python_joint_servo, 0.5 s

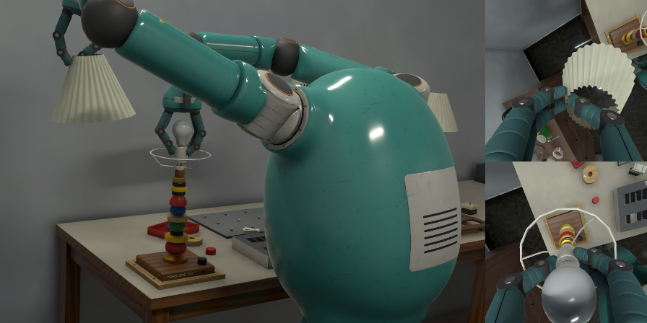R joints 116 14 -72 79 102 -92 -155, 370 152 300, 1 0 -100, -41 -91 -1, 19, tips 0 -19 144, 12 17 145, -12 18 145. L joints 133 96 -86 97 -74 115 -100, 390 423 502, 13 17 -98, -61 -76 -22, 0, tips 0 8 145, 12 -6 147, -12 -6 147. Torso joints 473. Base. Camera -885 1181 601, 70 -69 -19, -69 -72 7
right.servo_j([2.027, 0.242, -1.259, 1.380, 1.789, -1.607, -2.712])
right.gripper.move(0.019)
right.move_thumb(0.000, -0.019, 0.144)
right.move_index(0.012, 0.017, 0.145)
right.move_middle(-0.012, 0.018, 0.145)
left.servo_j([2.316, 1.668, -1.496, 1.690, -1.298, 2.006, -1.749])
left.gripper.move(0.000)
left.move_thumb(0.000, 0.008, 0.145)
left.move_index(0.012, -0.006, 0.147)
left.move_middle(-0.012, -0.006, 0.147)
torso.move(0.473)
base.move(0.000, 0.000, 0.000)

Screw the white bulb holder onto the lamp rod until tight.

right.servo_j([2.072, 0.265, -1.324, 1.390, 1.852, -1.551, -1.678])
right.gripper.move(0.005)
right.move_thumb(0.000, 0.002, 0.135)
right.move_index(0.012, 0.002, 0.139)
right.move_middle(-0.012, -0.001, 0.138)
left.move_thumb(0.000, 0.001, 0.142)
left.move_index(0.012, -0.002, 0.146)
left.move_middle(-0.012, 0.000, 0.144)
